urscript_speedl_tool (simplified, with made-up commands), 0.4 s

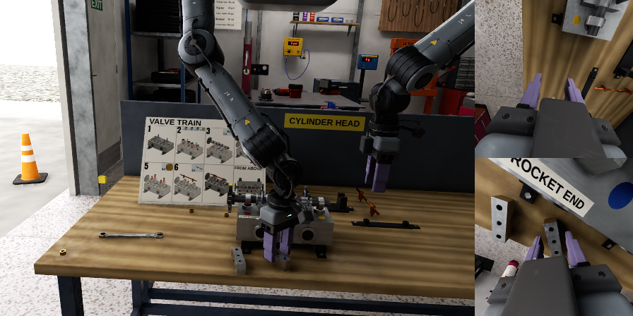R 117 464 776, 0 100 0, 76 0 64, 44. L 350 295 827, 0 100 0, 5 0 100, 46. Base. Camera 495, 1 28 96, 100 -4 0

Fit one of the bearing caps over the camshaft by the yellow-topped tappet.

right: speedl(in_tool([0.001, 0.000, 0.000, 0.00, 0.00, 0.00]), a=5)
right: rq_move(245)
left: speedl(in_tool([0.000, 0.000, 0.000, 0.00, 0.00, 0.00]), a=5)
left: rq_move(130)
set_base([0.000, 0.000, 0.000])
